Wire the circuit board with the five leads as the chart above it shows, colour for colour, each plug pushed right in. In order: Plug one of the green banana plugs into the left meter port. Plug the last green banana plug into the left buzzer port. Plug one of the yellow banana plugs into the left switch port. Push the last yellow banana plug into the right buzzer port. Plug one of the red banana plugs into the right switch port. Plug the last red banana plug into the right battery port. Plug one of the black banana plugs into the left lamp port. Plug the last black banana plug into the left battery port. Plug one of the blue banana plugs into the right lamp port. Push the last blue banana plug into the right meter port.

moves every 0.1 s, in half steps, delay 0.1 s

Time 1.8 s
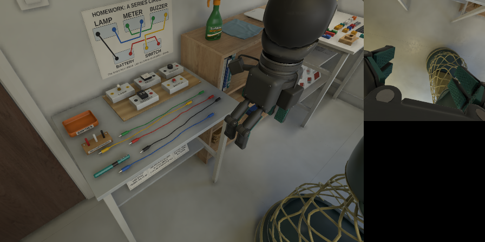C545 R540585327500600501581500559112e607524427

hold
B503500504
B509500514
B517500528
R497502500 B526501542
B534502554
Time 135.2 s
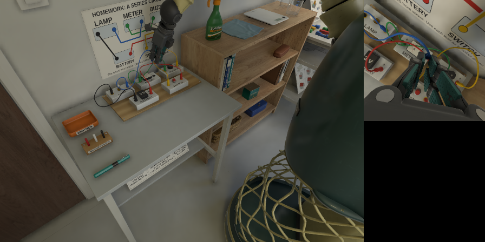C545 R471626477466592518550501586010e577492483

R499556498503502500500e461516482
R500552500e461516482
R502546499e467516483
R499526498e479510489
R500510500
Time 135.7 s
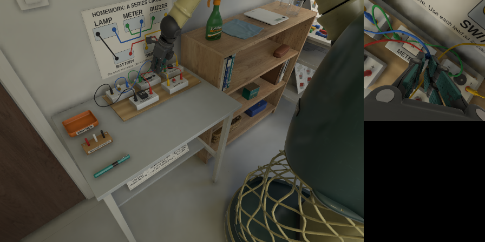C545 R470640477467592520551500586010e567497479

hold
R502500499
hold
R502502499
R502504499
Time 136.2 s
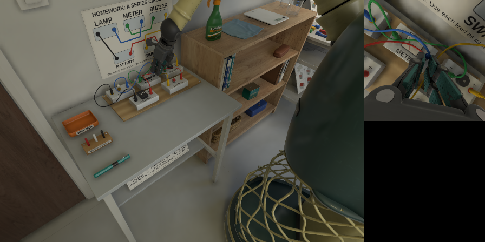C545 R470641477466592520551500586010e566497478

R502506499
R500510500
R500510500
R499510498
R500512497
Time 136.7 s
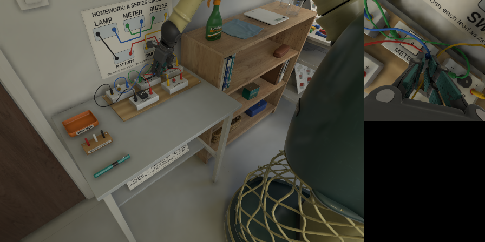C545 R471643477466592520551500586010e565498477

R499514498
R500514500499500498500
R500514500
R502518499
R500520500
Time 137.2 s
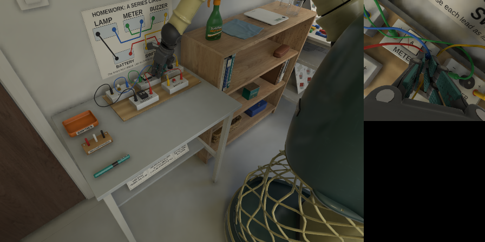C545 R471645477466592521551500586010e563498476

R499522498
R499526498
R498502501500500500500
R500502500498500497500
hold
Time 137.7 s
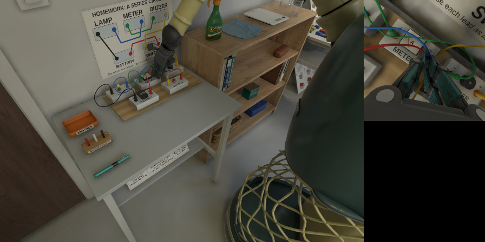C545 R471646477465591522551499586010e561497472

hold
hold
hold
R500500500500500500500
hold
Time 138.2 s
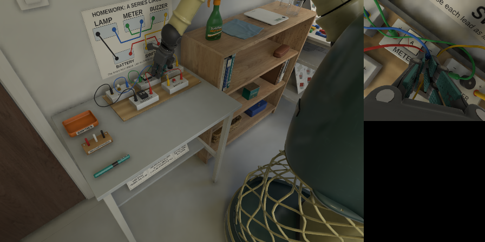C545 R471646477466592521551500586010e562498474

hold
hold
R500500500500500500514
R500500500500500500509
hold
hold
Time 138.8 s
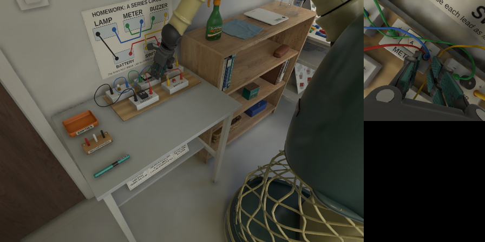C545 R471646477466592521551500586020e562498474

hold
R498498501497500492500
R498498501491500482500
R500498503486500478500
R498498504487498480500
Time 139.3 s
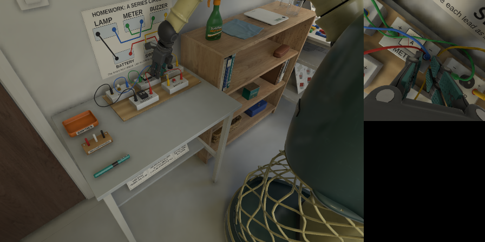C545 R470645477474595517551499586020e564501481

R498494501492498486500
R499496498495500494500
hold
hold
R500500500500500500480
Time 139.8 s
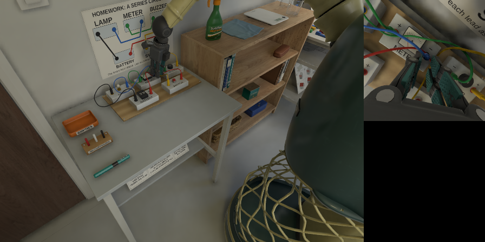C545 R470645477482598511551500586020e567508490

hold
hold
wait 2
R500504500
R500508500
R500514500
